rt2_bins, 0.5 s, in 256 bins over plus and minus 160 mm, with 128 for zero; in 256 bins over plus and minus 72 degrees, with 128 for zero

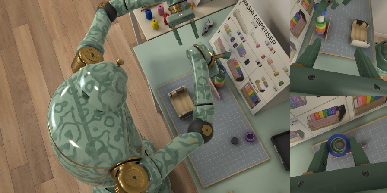R 570 96 139, 46 -8 -88, -17 -99 0, 41. L 499 263 199, 0 -82 -57, -100 0 1, 66. Base. Camera 189 -494 1469, 3 42 -91, 92 -36 -13

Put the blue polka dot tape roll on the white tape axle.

0 128 128 99 128 128 128 124 128 128 128 128 128 128 102 128 128 128
